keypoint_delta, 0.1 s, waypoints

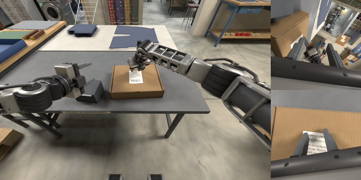R 1 394 530, -21 84 50, 93 1 37, 37. L -191 280 353, 30 32 90, -2 -94 35, 56. Base. Head 0 48. Camera 483, 0 74 67, 100 0 0

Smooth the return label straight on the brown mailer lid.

R495500498509500510512500500 L492499502499500501499500501 B500500500 E497500
